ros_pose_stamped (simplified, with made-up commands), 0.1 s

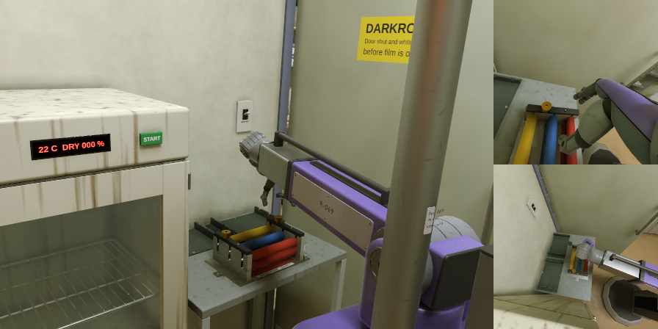R 692 -145 190, 21 -4 -98, -25 -97 -1, 75, tips 15 3 122, 24 92 122, 6 93 123, -9 31 78, -18 32 70. Base. Camera -357 568 652, 84 -47 -26, -48 -88 5
pose: {position: {x: 0.6918, y: -0.1447, z: 0.1899}, orientation: {x: 0.986, y: -0.127, z: 0.106, w: 0.006}}
gripper: {position: 0.0749}
thumb: {thumb_x: 0.0147, thumb_y: 0.0026, thumb_z: 0.1221}
index: {index_x: 0.0240, index_y: 0.0924, index_z: 0.1223}
middle: {middle_x: 0.0062, middle_y: 0.0927, middle_z: 0.1230}
ring: {ring_x: -0.0086, ring_y: 0.0314, ring_z: 0.0782}
little: {little_x: -0.0182, little_y: 0.0316, little_z: 0.0695}
base: {forward: 0.0000, left: 0.0000, turn_left: 0.000}

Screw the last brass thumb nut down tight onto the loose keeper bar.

pose: {position: {x: 0.6553, y: -0.1178, z: 0.2192}, orientation: {x: 0.990, y: -0.072, z: 0.118, w: 0.019}}
gripper: {position: 0.0750}
thumb: {thumb_x: 0.0148, thumb_y: 0.0025, thumb_z: 0.1221}
index: {index_x: 0.0239, index_y: 0.0917, index_z: 0.1226}
middle: {middle_x: 0.0062, middle_y: 0.0931, middle_z: 0.1230}
ring: {ring_x: -0.0087, ring_y: 0.0312, ring_z: 0.0777}
little: {little_x: -0.0178, little_y: 0.0322, little_z: 0.0707}
base: {forward: -0.0002, left: 0.0001, turn_left: 0.000}
